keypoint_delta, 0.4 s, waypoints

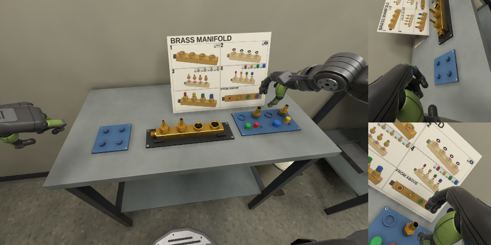R 302 344 442, -5 98 17, -11 -18 98, 45, tips 15 17 124, 24 77 125, 6 77 125, -10 40 66, -21 39 59. L -368 325 246, -23 93 30, -80 0 -61, 22, tips 17 -21 106, 17 -73 107, 6 -43 74, -10 -40 66, -21 -39 60. Base. Head -7 47. Camera 1347, 0 74 68, 100 0 0

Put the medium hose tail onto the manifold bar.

R604513551539493463478516453t500500500i500499500m500500500r500500499l500500500 L500500500497500498504500503t500500500i500500500m500500499r500500500l500500500 B500500500 E500500
